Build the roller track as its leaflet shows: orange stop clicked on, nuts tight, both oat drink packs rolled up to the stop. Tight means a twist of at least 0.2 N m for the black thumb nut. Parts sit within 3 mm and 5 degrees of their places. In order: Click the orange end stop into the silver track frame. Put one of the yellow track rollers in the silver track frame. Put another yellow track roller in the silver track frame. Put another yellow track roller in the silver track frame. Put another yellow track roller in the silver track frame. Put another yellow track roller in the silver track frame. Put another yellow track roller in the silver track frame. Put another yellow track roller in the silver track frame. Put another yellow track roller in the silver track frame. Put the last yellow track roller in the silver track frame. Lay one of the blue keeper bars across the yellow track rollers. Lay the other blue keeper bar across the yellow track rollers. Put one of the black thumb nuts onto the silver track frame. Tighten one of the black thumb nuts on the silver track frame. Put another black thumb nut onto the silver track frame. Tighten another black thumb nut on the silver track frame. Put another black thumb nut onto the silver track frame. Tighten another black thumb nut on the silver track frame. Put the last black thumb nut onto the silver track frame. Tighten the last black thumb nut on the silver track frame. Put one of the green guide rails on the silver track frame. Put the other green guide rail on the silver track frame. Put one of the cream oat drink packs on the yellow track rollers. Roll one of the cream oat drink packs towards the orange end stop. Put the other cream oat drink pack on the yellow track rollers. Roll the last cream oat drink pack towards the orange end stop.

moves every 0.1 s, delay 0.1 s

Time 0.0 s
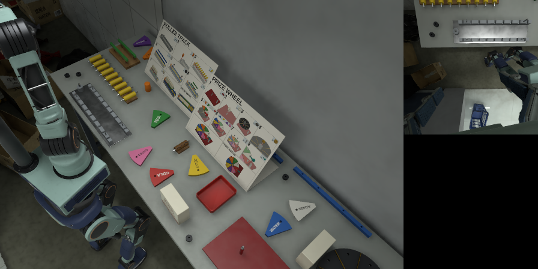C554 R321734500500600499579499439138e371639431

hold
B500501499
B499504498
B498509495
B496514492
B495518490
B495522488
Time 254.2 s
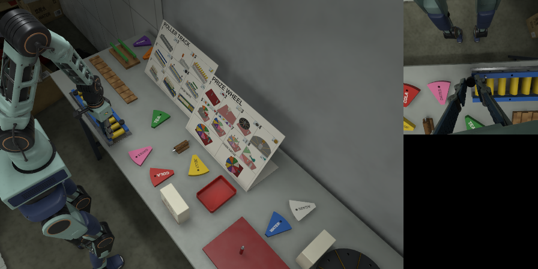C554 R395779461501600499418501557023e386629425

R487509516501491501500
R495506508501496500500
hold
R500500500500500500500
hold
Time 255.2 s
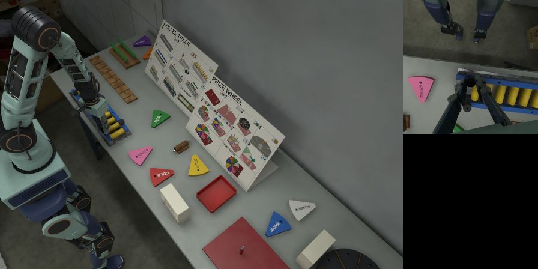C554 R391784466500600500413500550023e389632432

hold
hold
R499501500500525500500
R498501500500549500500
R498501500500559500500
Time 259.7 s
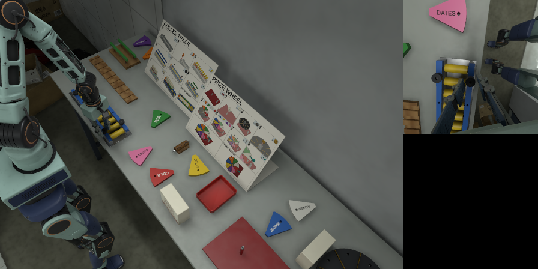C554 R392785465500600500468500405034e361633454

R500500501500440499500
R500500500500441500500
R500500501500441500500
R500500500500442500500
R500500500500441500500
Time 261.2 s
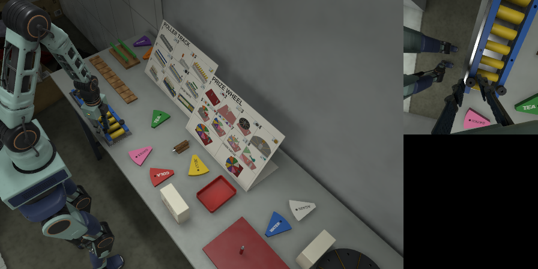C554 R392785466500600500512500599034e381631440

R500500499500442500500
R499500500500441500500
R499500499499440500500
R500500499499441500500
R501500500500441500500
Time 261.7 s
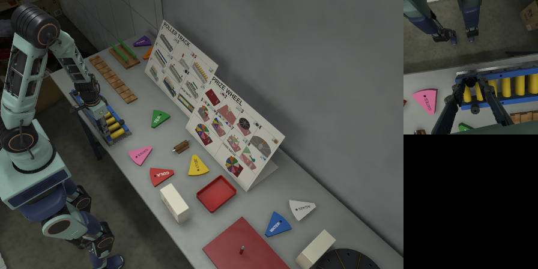C554 R391785466500600500417500555034e388633434

R501501500500445500483
R500501499500467500500e515505491
R500500500500495500500
R500500500500526500500
R499500500500549500500
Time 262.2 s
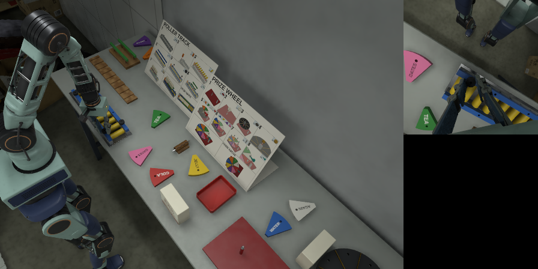C554 R391785466500600500403500523025e393634431

R500500501501558500500
R500500501501559500500
R500500501501559500490
R500500501501560500500
R500500501501558500500e485498510
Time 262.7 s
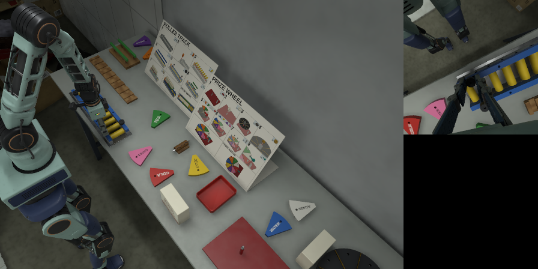C554 R391785466500600499477501597025e385632437

R500500500501559500500
R501500500501558500500
R501500500501559500500
R501500500501559500500
R501500500501558499500
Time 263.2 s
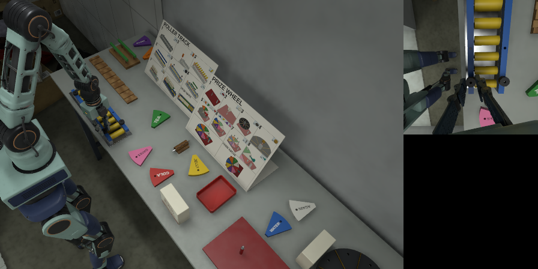C554 R392785466499600500577501564025e379631442

R501500500501559499500
R501500499500560499500
R500500499500559499500e484500510
R500500499500559500500
R500500499500558500500
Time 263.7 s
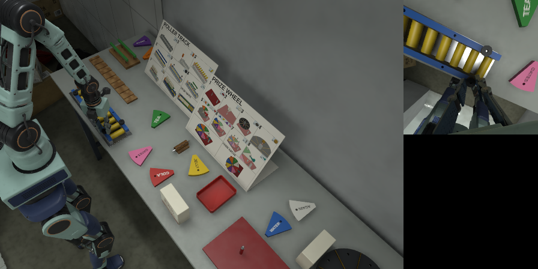C554 R392785466499600500591501459025e373631446

R500500499500559500500
R500500499500560500500e483502512
R500500499499558500500
R499500499499558501500
R499500499500559501500
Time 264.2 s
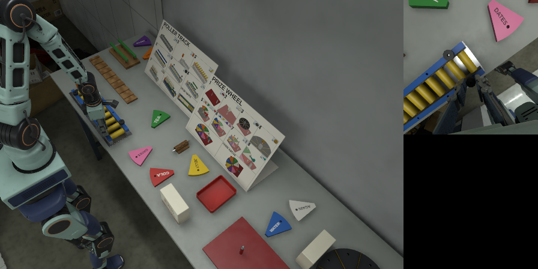C554 R393785466500600500504500400025e365632452

R499500499500559500500
R499500499499559500500
R499500499500559501500
R498500499500560501500
R498500500499559501500
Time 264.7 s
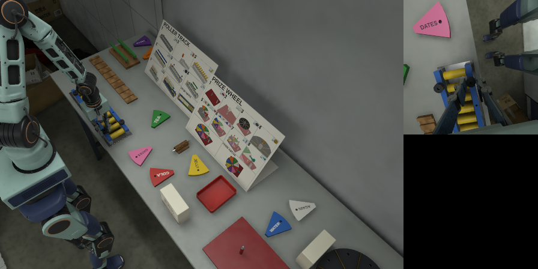C554 R393785465500600501412501453025e357635457

R498500500499559501500
R498500500499559501500e478511515
R499500500499556502500
R499500500500534501500
R499500500500511501500
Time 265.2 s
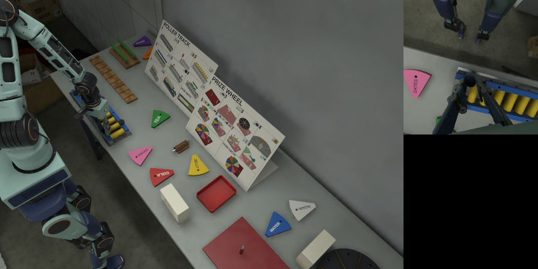C554 R392785465501600500411501545025e347639463

R499500500500501501500
hold
R499500500500499501510
R500500500500498501509
R500500501500492501500
R501500500500472500500
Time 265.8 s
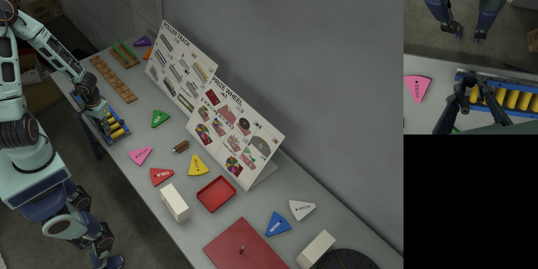C554 R392785466500600500410500544034e348639463

R501500500500452500500
R501500500500443500500e516493489
R501500500501441500500
R500500500501441500500
R500500500500441500500
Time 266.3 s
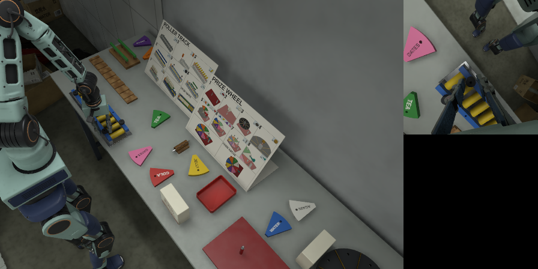C554 R392786466500600500411500455034e357635457

R500500500500440499500
R501500500500442499500
R501499500500441500500
R500499500500441500500
R500500500500441500500
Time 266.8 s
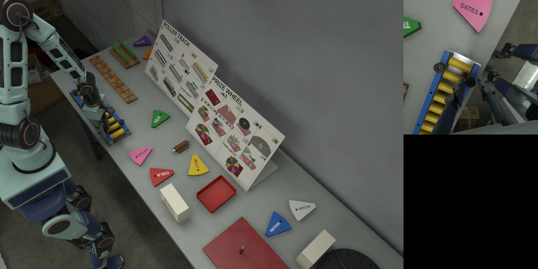C554 R393786466500600500501500400034e366632451

R500500500500441500500
R500500501500441500500
R499500501500441500500
R500500500500441500500
R500500500500442500500e509499495
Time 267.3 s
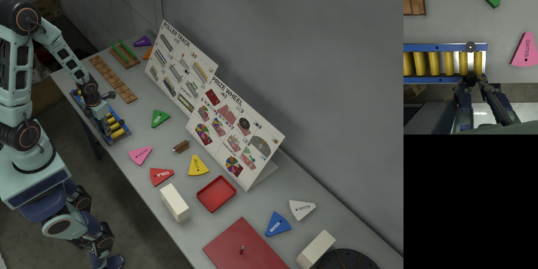C554 R392786466500600500590500456034e373631446

R500500500500440500500
R499500500500442500500
R500500500500442500500
R500500500500441499500
R499500500500441499500
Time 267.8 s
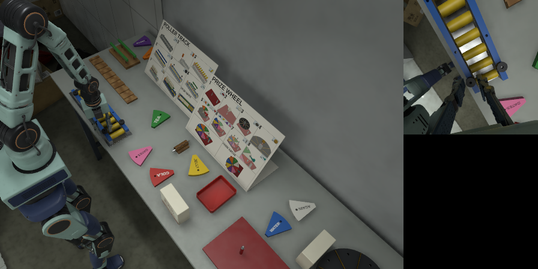C554 R392786466500600500579500562034e378631442

R499500499499441500500
R500500499499442500500
R500500500500441500500
R500500500500442500500
R500500499499441500500
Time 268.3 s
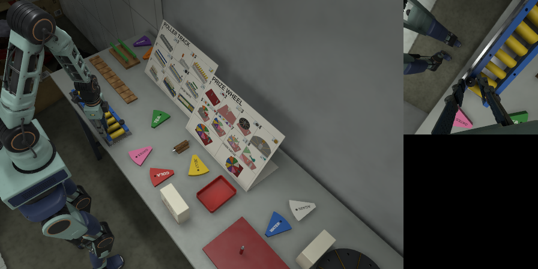C554 R391785466500600500479500598034e385632437

R500500499500442500500
R500500500500441500500
R500500500499442500500
R500500500499445500483e514505490
R500500500500467500500
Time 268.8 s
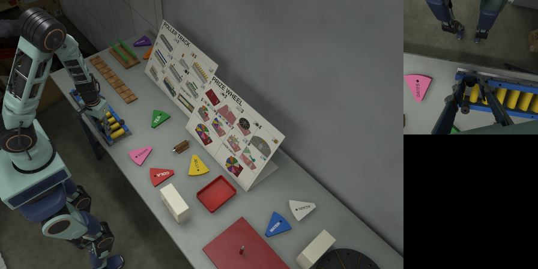C554 R391785466500600500403500526034e393634431

R500501499500495500500
R500501500500526501500
R500501500501549501500
R499501500501559500500
R499501500500560500500
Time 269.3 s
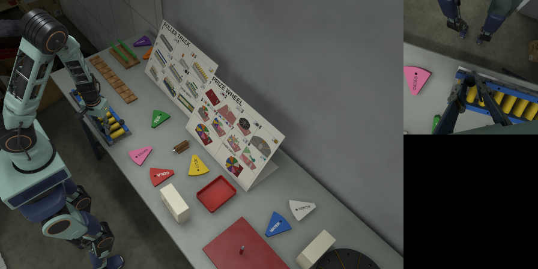C554 R391785466500600500415500552023e390633434

R500501501500561500490
R500500501500561500500
R500501501501560500500e483497512
R500501501501560500500
R500501501501561500500
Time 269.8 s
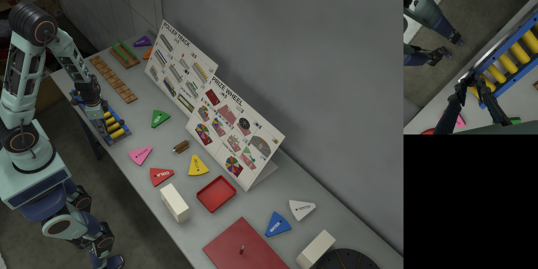C554 R392785466500600500509500600023e382632439

R500501500501561500500
R500501500501560500500
R501501500500560500500
R501501500500559500500
R501501500500559500500
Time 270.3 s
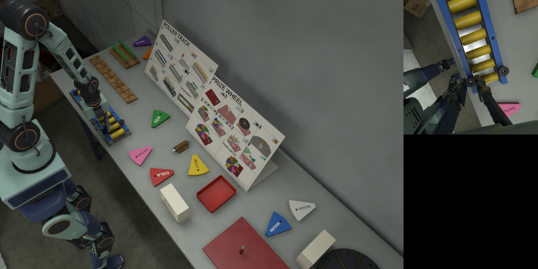C554 R392786466500600500593500536023e376631444

R501501500500560500500
R501501500500559500500
R500501500500560500500
R500501500500560500500e486502511
R500501500500559500500
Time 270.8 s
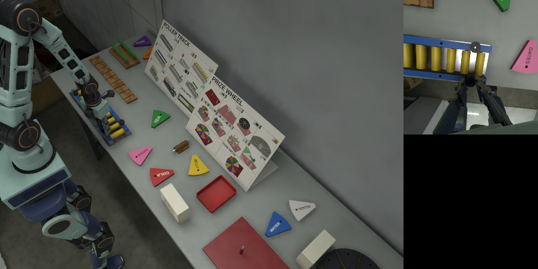C554 R392786466500600500573500431023e369632448

R500501500500560500500
R500501500500559500500
R500501500500559500500
R500501500500560501500
R500501500500559501500e483505513
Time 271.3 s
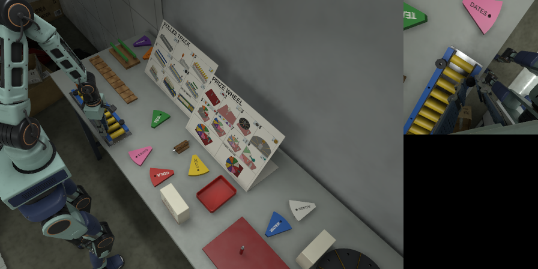C554 R392786466500600500471500404023e362633454

R500501500500559500500
R500501500500560500500
R500501500500559500500
R499501500499558501500
R499501500499560501500
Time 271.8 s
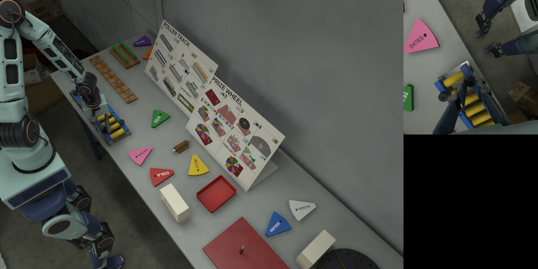C554 R392786465500600500401500483023e352637460

R499501500500556501500e481511514
R500501500500535501500
hold
hold
hold
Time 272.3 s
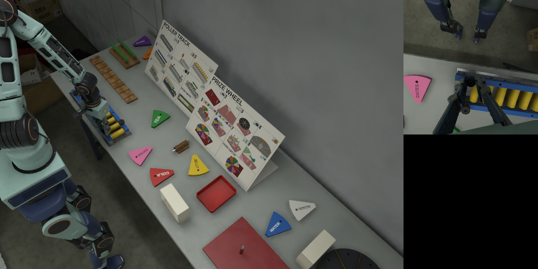C554 R392785465501600500411500546023e347639464

R500501500500498501511
R500501500500492501500
R500500500500473500500
R500500500500454500500
R500500500500445500500
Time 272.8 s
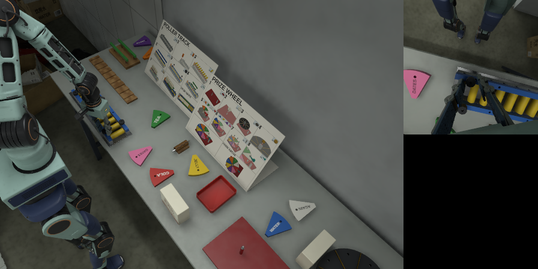C554 R392786466500600500402500520034e351638462

R501500500500443500500
R500500500500442499500
R500500500501443500500
R500499500500443500500
R501499500500444500500
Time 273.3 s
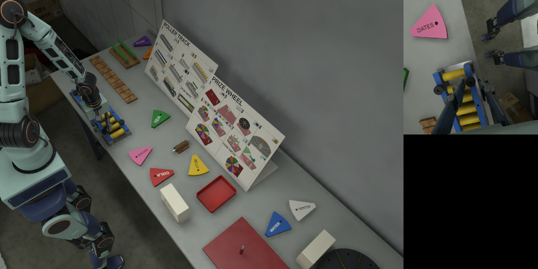C554 R392786466500600500435500424034e360634455

R500500500500443500500
R500500500500442500500
R501500500500443499500
R500500501500443500500
R500500501500443500500
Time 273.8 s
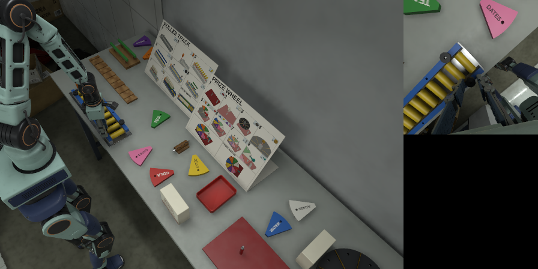C554 R392786466501600500536500407034e368632450

R500500500500444500500
R499500500500444500500
R500500500500444500500
R500500500500444500500
R500500500500443500500
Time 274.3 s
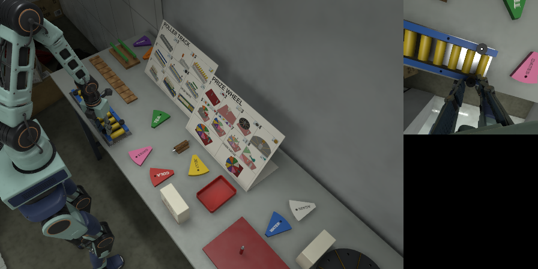C554 R392786466500600500599500487034e375632445

R499500500500443500500
R499500500500444500500e507500495
R500500499500444500500
R500500500500443499500
R500500500499444499500
